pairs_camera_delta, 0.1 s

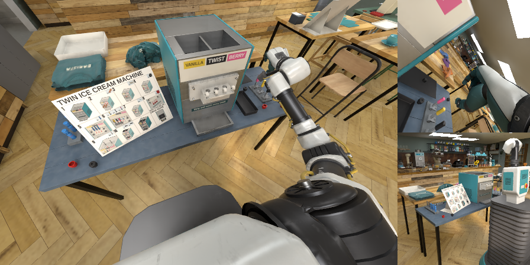R 338 -333 656, 19 -10 98, -22 -97 -5, 24, tips 15 19 124, 15 74 125, 6 43 74, -10 40 66, -21 39 59. Base. Head -20 52. Camera 1364, 3 -55 -84

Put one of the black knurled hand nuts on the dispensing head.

position x=+21 y=+29 z=+37 rotation rx=-12.8 ry=-1.7 rz=+10.3 grip=+1 thumb thumb_x=+0 thumb_y=-1 thumb_z=+0 index index_x=+0 index_y=+0 index_z=+0 middle middle_x=+0 middle_y=+0 middle_z=+0 ring ring_x=+0 ring_y=+0 ring_z=+0 little little_x=+0 little_y=+0 little_z=+0 | base forward=+0 left=+0 turn_left=+0.0
